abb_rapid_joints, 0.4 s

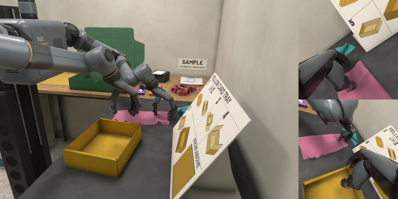R joints 68 80 -80 138 58 -54 51, 470 -118 126, -13 -8 -99, 84 53 -15, 47, tips 17 15 123, 26 79 125, 6 78 125, -15 79 121. L joints 48 42 -65 101 25 -74 77, 613 79 35, -2 0 -100, -100 -10 2, 58, tips 16 -9 123, 27 -83 125, 6 -84 125, -16 -84 121. Torso joints 633. Base. Camera 680 -813 444, -14 92 -35, 99 16 1
T_ROB_R: MoveAbsJ [67.8,79.5,-80.0,137.5,58.1,-54.4,51.4], vmax, fine, tool0;
T_ROB_R: g_MoveTo 46.7;
T_ROB_R: Set_thumb [16.7,15.2,123.4];
T_ROB_R: Set_index [26.4,78.6,124.9];
T_ROB_R: Set_middle [5.6,78.2,124.7];
T_ROB_R: Set_ring [-15.4,78.8,121.3];
T_ROB_L: MoveAbsJ [47.9,41.5,-65.3,100.9,25.4,-74.1,77.4], vmax, fine, tool0;
T_ROB_L: g_MoveTo 57.7;
T_ROB_L: Set_thumb [16.3,-9.4,123.5];
T_ROB_L: Set_index [26.9,-83.5,124.9];
T_ROB_L: Set_middle [5.6,-83.9,124.5];
T_ROB_L: Set_ring [-15.9,-83.6,120.9];
Set_torso [633.4];
Set_base [0.0,0.0,0.0];

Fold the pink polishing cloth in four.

T_ROB_R: MoveAbsJ [67.8,79.4,-80.0,137.4,58.1,-54.4,51.3], vmax, fine, tool0;
T_ROB_R: g_MoveTo 46.4;
T_ROB_R: Set_thumb [16.7,15.0,123.5];
T_ROB_R: Set_index [26.7,78.6,124.9];
T_ROB_R: Set_middle [5.6,78.6,124.7];
T_ROB_R: Set_ring [-15.7,78.8,121.3];
T_ROB_L: MoveAbsJ [46.7,41.1,-66.0,99.9,23.9,-72.7,77.9], vmax, fine, tool0;
T_ROB_L: g_MoveTo 57.2;
T_ROB_L: Set_thumb [16.4,-9.5,123.3];
T_ROB_L: Set_index [26.8,-83.1,124.8];
T_ROB_L: Set_middle [5.6,-84.0,124.4];
T_ROB_L: Set_ring [-16.0,-83.7,120.8];
